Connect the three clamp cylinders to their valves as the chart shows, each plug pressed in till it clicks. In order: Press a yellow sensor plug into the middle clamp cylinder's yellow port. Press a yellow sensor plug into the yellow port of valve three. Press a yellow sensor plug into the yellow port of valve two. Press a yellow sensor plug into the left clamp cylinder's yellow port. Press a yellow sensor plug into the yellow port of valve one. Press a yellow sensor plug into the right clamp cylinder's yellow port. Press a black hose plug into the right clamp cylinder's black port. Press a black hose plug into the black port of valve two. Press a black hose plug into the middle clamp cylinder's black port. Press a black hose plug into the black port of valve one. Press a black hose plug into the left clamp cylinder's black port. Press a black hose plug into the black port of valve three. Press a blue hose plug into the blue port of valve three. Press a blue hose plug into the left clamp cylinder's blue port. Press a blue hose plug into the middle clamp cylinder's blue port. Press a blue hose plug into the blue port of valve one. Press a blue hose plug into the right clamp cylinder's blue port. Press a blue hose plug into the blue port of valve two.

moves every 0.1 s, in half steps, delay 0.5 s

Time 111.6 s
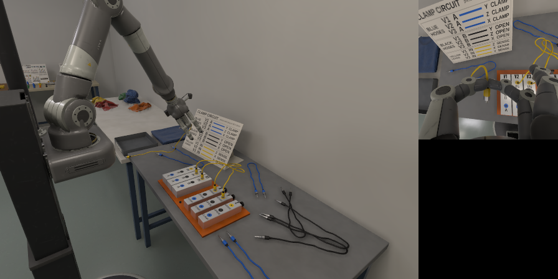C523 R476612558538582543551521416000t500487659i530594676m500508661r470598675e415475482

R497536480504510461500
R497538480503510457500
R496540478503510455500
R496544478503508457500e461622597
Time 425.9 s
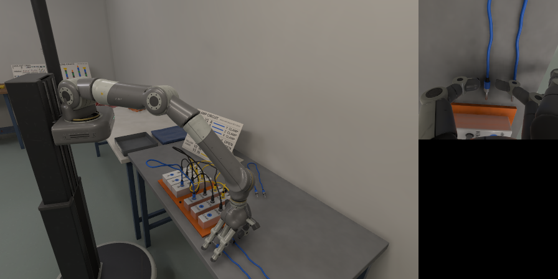C523 R534681428500600500419500442026t500473657i530625657m500522659r470623658e463554464

R500510500500500502500i500502498r500505496
R498518500499500504500i500503497m500501500
R500518500499500504500
R500514500498502502500
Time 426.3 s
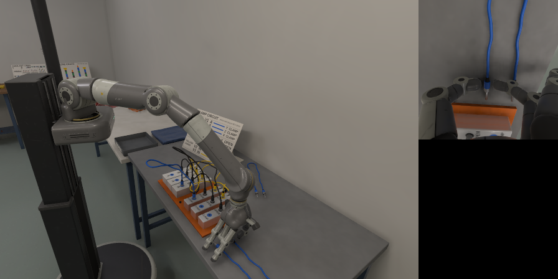C523 R534681428500600500419500442022t500474657i530624658m500520659r470619662e463554464

R500506500
R498502500500500500500
hold
hold
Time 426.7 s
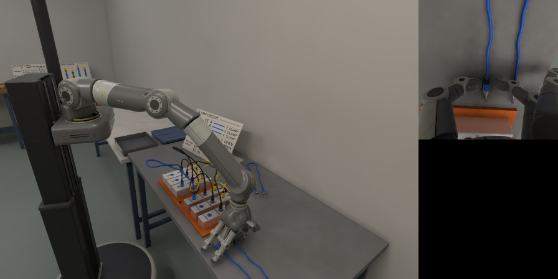C523 R533684428498600499419498442024t500475658i530622659m500522660r470624657e463557464

hold
hold
hold
Rt500505500i500503497m500495500
R502498500
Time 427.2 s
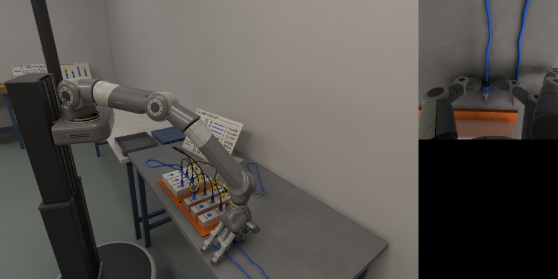C523 R533685428497600499419497442024t500475658i530622659m500522660r470625657e463559465

Rt500505500m500495500
Rt500504500i500503497m500495500
Rt500503500m500495500
Rt500503500m500495500
Rt500504500m500495500
Rt500504500m500495500
Rt500504500m500495500
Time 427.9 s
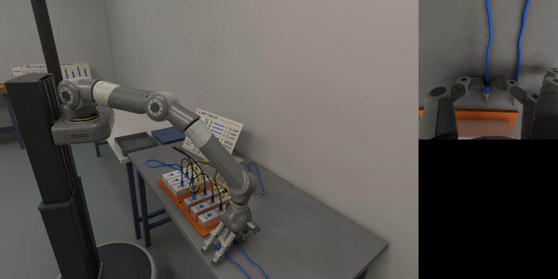C523 R534685428497600499419497442015t500480658i530621660m500517660r470625657e463560465

Rt500505500m500496500
Rt500502498m500497498
Rt500507495i500501499m500487492r500496504
Rt500512490i500497502m500478484r500493506
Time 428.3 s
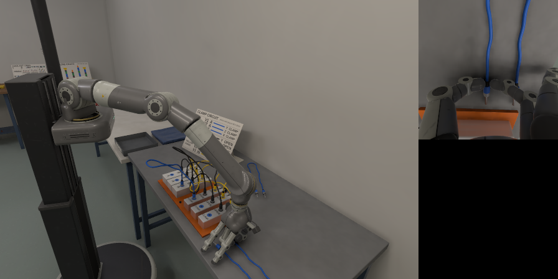C523 R534685428497600499419497442005t500483658i530621660m500512660r470625657e463560465

Rt500515489i500494505m500475481r500493506
Rt500516490i500493505m500475482r500492506
Ri500495504r500492506
Ri500496503r500492506
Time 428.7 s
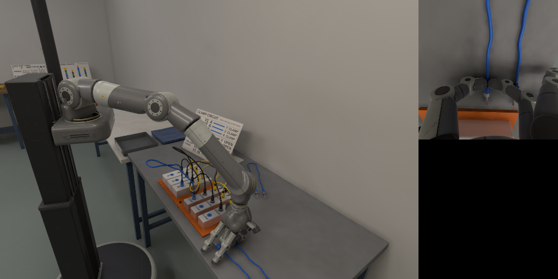C523 R534685428497600499419497442001t500485659i530621660m500510661r470625657e463560465

Rt500516490i500494504r500492505
Ri500497502r500492505
Rm500474482r500493505
R500496500i500498501r500492505
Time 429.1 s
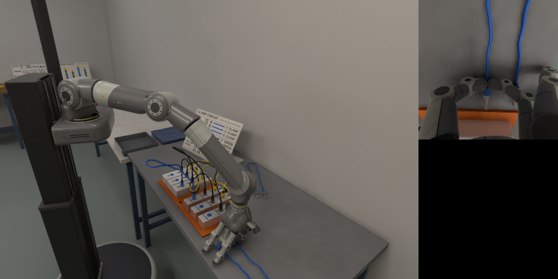C523 R534685428497600499419497442000t500486658i530614666m500508660r470618663e463560465

R500486500r500495503
R500470500t500517489i500498501m500474481r500500499
R500456500i500497502r500500499
R500448500i500496502r500498501
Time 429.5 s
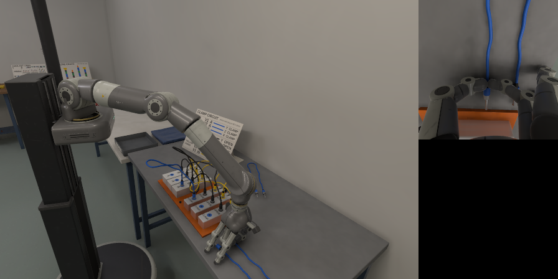C523 R534685428497600499419497442000t500486658i530608670m500509660r470607670e463560465

R500446500r500494503
R500452500
R500462500i500497501
R498476502i500497501r500497501
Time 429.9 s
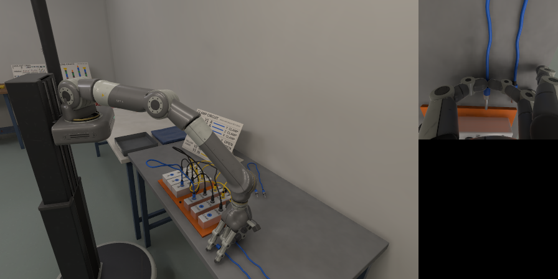C523 R534682428497600499419497442000t500486658i530606671m500508661r470602674e463556465

Ri500496502r500497501
Ri500496502
hold
hold
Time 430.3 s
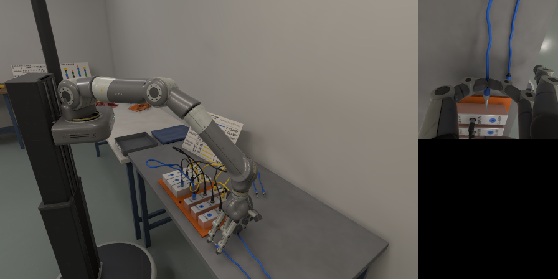C523 R534671427498600499419498442000t500486658i530602673m500508661r470598675e463546466

R514492502495492497500
R533484503489482492500e502484512
R552474508481474485500
R564468508476468478500
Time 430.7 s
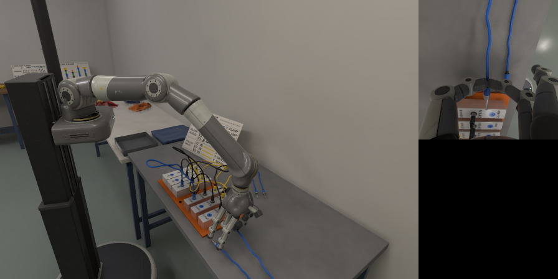C523 R533668428497600499419497442000t500486658i530597675m500508661r470595676e463544467

R581460511469462473500
R591456512466458467500
R597456513467458461500
R595458511469458458500
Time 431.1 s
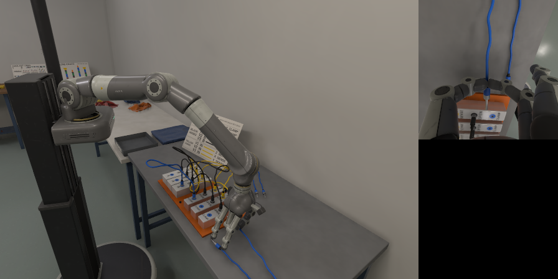C523 R537666428501600495423497437000t500486658i530596676m500508661r470595676e463542468

R590460508471460458500
R586462508473462456500
R579462510476462453500
R566460510480462453500
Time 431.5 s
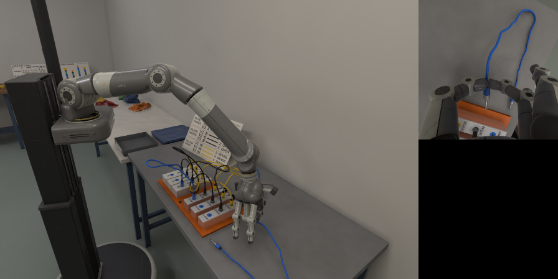C523 R555658430524595478442495418000t500486658i530596676m500508661r470595676e464536476

R549458512482462454500e492512453
R529460518484460454500e487514441
R494474527491456459500e479512420
R459486533498452464500e469508408
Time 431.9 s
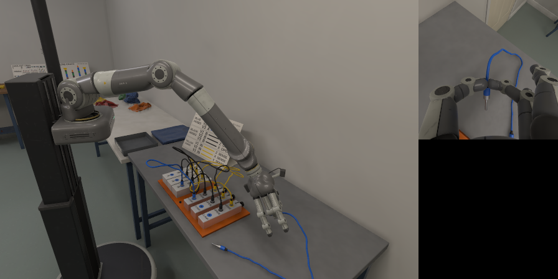C523 R576649431558576471467489406000t500486658i530596676m500508661r470595676e464534480

R425488540507446468500e459506399
R402490546514444473500e454506402
R388490546517446481500e453504412
R383494541518452487500e458506426
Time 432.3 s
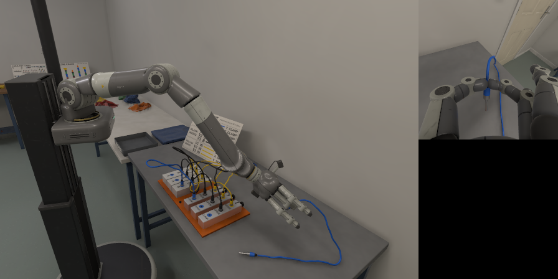C523 R588640435586549483491482402000t500487658i530596676m500508661r470595676e463536471

R381502527517460493500e459508436
R377512518518466497500e460512442
R376516508516472497500e463512449
R375520504512476498500e461512449
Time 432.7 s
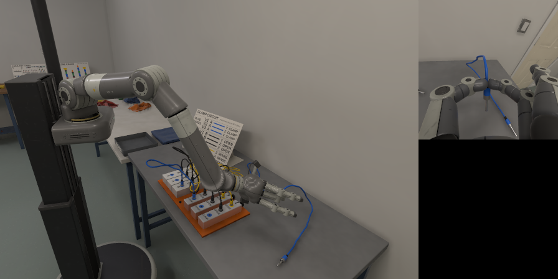C523 R574636444594528518523483404000t500487658i530596676m500508661r470595676e455536452

R377522502512482498500e459514450
R377524502512488496500
R382532511510490496500
R392542523508492497500
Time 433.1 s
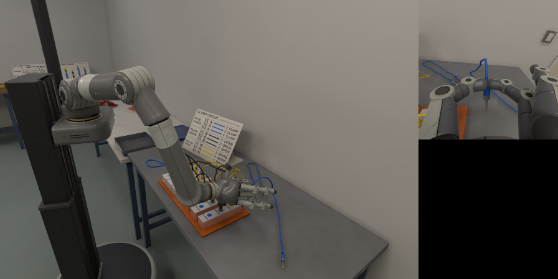C523 R544637453585518549551493414000t500487658i530596676m500508661r470595676e444536436

R413548536508496497500
R437550547508498497500
R470544551507498495500
R495536547505500495500
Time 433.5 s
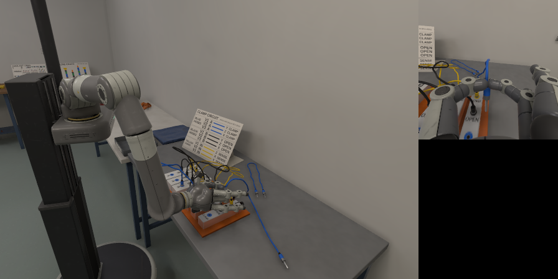C523 R517642454580512559559498420000t500487658i530596676m500508661r470595676e435540426

R512524537503500495500
R516514526
R510506513500500498500
hold
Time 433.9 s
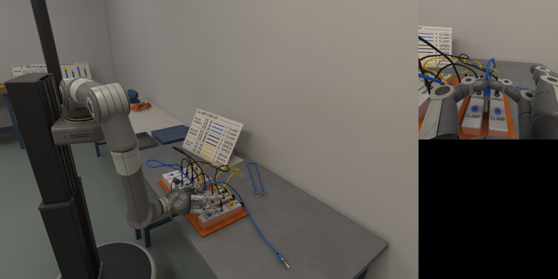C523 R502650461579508561561500421000t500487658i530596676m500508661r470595676e433547422

hold
hold
hold
hold
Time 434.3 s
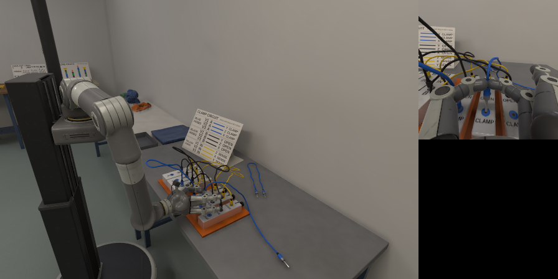C523 R503656469579503561561500421000t500487658i530596676m500508661r470595676e434556423

hold
R500502500
R500506502500502500500
R502510502
R502510502e505512505
R500510500e505510505
R498510500
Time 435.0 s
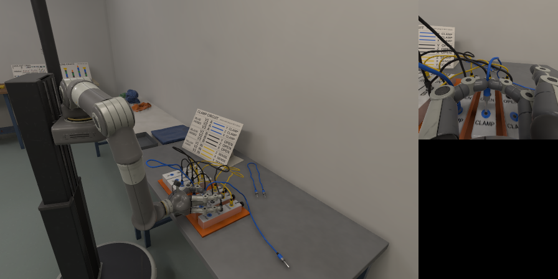C523 R503656470579503561561500421000t500487658i530596676m500508661r470595676e434556423

R496508499
R493504495
R493502493
R491502491
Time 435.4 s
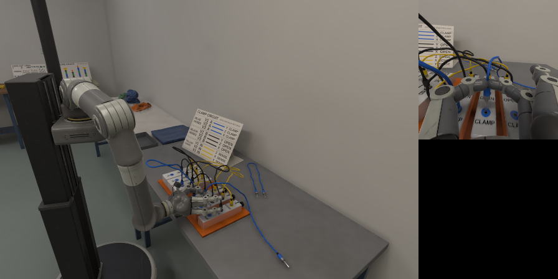C523 R504658470580503560560500420000t500487658i530596676m500508661r470595676e435559424

R489502492
R489502492
R489502492
R488500490
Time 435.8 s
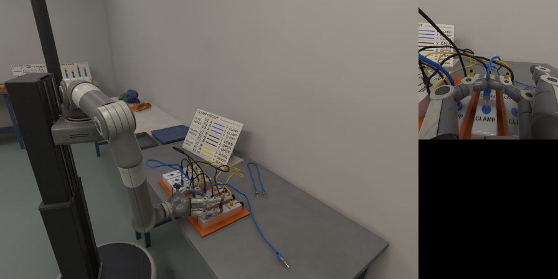C523 R503659469580503560560500420000t500487658i530596676m500508661r470595676e435559424

R488500490
R488502490
R491506491496500503500
R493508493494502503500
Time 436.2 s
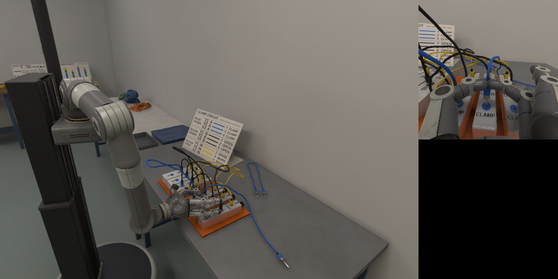C523 R501660468580503560560500420000t500487658i530596676m500508661r470595676e433560423

R497508496492502503500
R498512498493500505500
R497514496493500505500
R497512496
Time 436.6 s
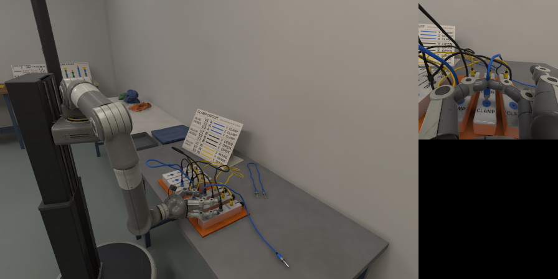C523 R500660467580502560560500420000t500487658i530596676m500508661r470595676e433560422

R495512497494500503500
R495514497493500505500
R495516497493500505500
R495518497493500505500
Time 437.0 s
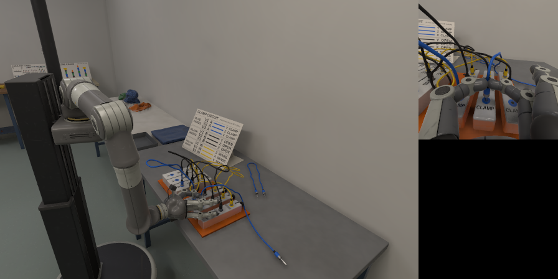C523 R499661467580507560560498420000t500487659i530596676m500509661r470595676e434558423

R495518495493502505500
R495516495493502505500
R495516497493500505500
R495516497493500505500
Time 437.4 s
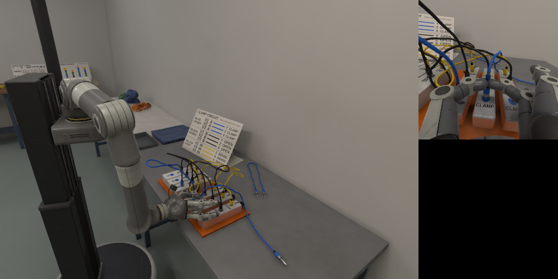C523 R499662467580509560560496420000t500486659i530596676m500509661r470595676e435558424

R495516497494502503500
R495516495496502503500
R502500500500500500500
hold
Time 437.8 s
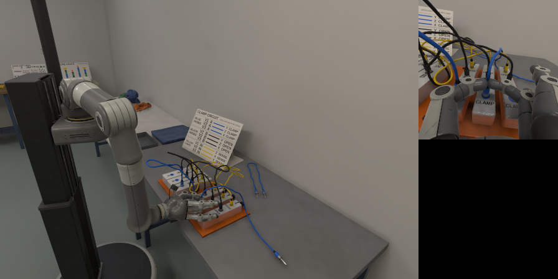C523 R499664467580513559560494420000t500486659i530596676m500509661r470595676e436557425

hold
hold
hold
hold
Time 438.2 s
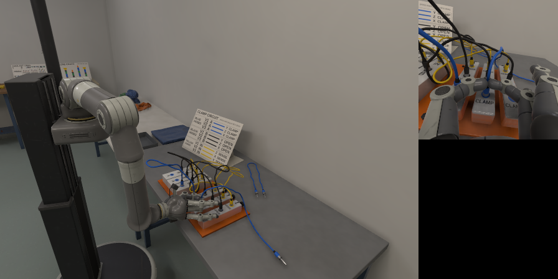C523 R500665467580515558560492420000t500486659i530596676m500509661r470595676e437556426

R500498498t500518488i500499500m500473480
R497494496t500513491i500504498m500479485r500506497
R488490486500500502500t500502495i500516491m500496493r500517491
R477486469501502504500t500491500i500521488m500511498r500522487
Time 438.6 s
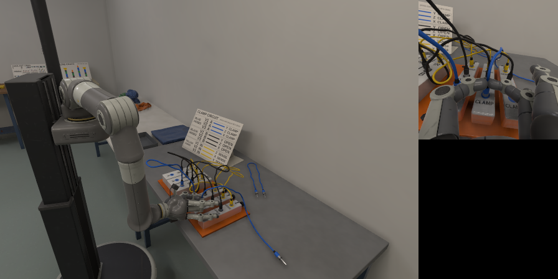C523 R500665467580515559560492420000t500486659i530596676m500509661r470595676e437556426

R471480444499506506500t500489499i500519488m500515499r500520487
R474474427500508510500i500514489r500515488
R494472426500510512500t500494500i500508493r500510492
R511472429500512512500i500507494m500503500
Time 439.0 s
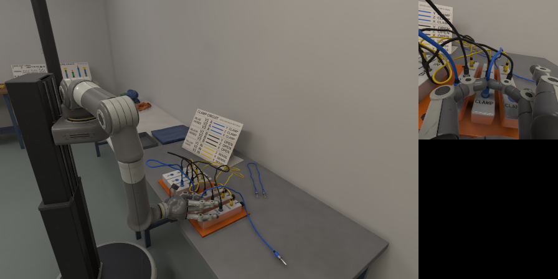C523 R499664467580515559560493420000t500486659i530597675m500508661r470597675e437555426

R519472440500512510500e497456505
R521474452497512509500
R519482465497510507500
R514488475499506504500
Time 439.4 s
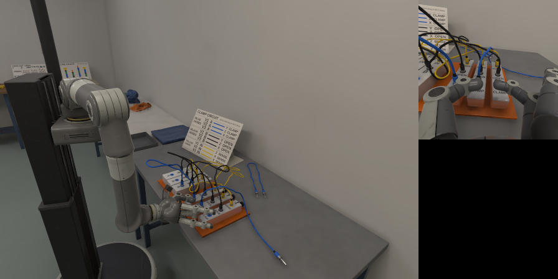C523 R495659452582521553555497417023t500476658i530620661m500522660r470622659e431546422

R508492487499504504500
hold
hold
hold
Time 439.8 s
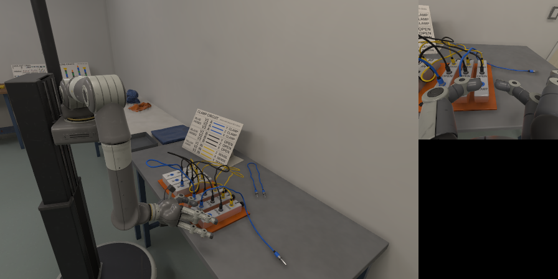C523 R499654440584528546548500412024t500475658i530625657m500523660r470625657e431538423

hold
hold
R500502502
hold
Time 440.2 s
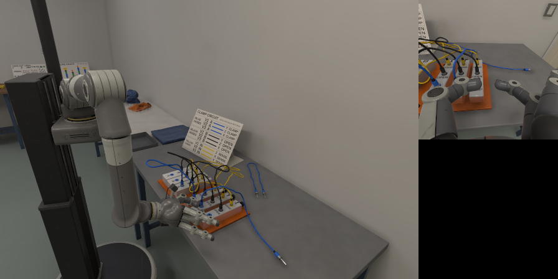C523 R500653439584529545547500412024t500475658i530625657m500523660r470625657e431536424

R500502500
hold
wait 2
B504500496
B514500486
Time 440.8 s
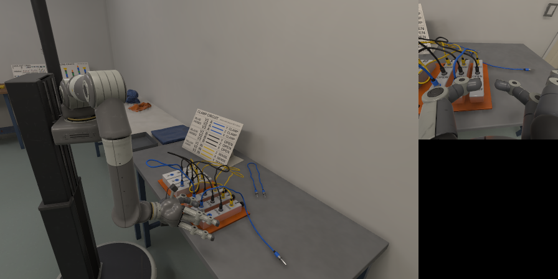C523 R500653439584529545547500412024t500475658i530625657m500523660r470625657e431536424

B528499472
R504496499500500500500 B542499460
B552498452
R502500500 B556497446
B556497445
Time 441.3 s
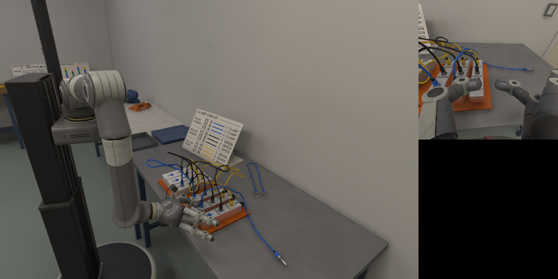C523 R500653438585529544546500411024t500475658i530625657m500523660r470625657e431536423

B551498451
B543498459
B531499470
B516499485
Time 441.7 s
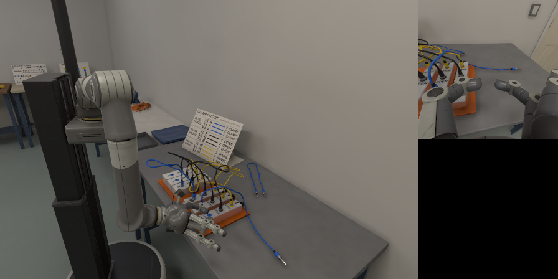C523 R510653426589529534536500407024t500475658i530625657m500523660r470625657e439535419

R498502502
hold
hold
hold
